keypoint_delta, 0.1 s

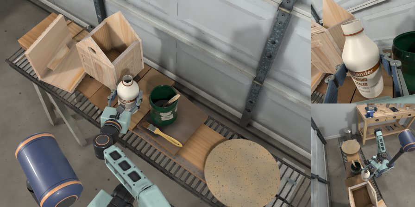R -142 1183 766, 23 28 93, 97 5 -25, 80. Camera 1358, -3 86 52, 100 3 0

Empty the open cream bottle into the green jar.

R507485493498494500484520502
